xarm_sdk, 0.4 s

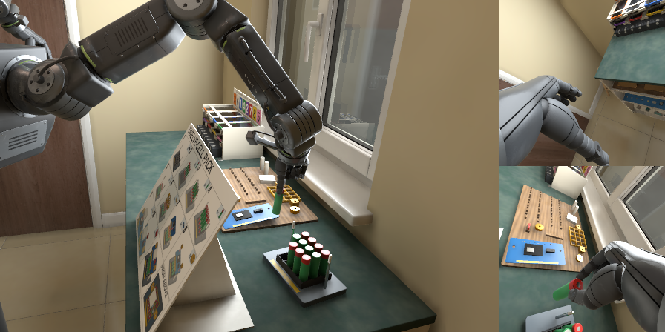R 213 -637 171, 1 10 -99, 100 2 1, 6, tips 13 26 105, 13 52 105, 6 37 56, -8 35 49, -18 35 45. L 446 227 348, 0 0 -100, -100 0 0, 81, tips 13 10 103, 18 -89 104, 3 -90 105, -11 -90 102, -24 -88 86. Base. Camera -478 -746 500, 90 24 -38, 28 -96 6
right.set_servo_cartesian([213.0, -637.4, 170.7, 179.6, -5.8, 91.0])
right.set_gripper_position(67)
right.move_thumb(12.5, 25.7, 104.5)
right.move_index(13.0, 52.0, 105.2)
right.move_middle(5.7, 37.3, 55.7)
right.move_ring(-8.0, 34.7, 49.2)
right.move_little(-18.4, 34.7, 44.8)
left.set_servo_cartesian([445.9, 227.4, 347.9, 179.9, 0.0, -90.0])
left.set_gripper_position(850)
left.move_thumb(12.6, 10.3, 103.3)
left.move_index(17.8, -89.1, 104.2)
left.move_middle(3.4, -89.6, 105.2)
left.move_ring(-10.6, -90.1, 102.1)
left.move_little(-23.7, -87.9, 85.7)
base.move(0.0, 0.0, 0.0)

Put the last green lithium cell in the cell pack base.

right.set_servo_cartesian([163.6, -673.2, 167.6, 179.9, -4.1, 87.4])
right.set_gripper_position(0)
right.move_thumb(13.5, 33.3, 102.7)
right.move_index(13.8, 45.6, 103.3)
right.move_middle(5.7, 37.3, 55.6)
right.move_ring(-8.1, 34.5, 49.5)
right.move_little(-18.2, 34.7, 44.8)
left.set_servo_cartesian([446.3, 227.4, 348.0, 179.9, 0.0, -90.0])
base.move(0.1, 0.0, 0.0)
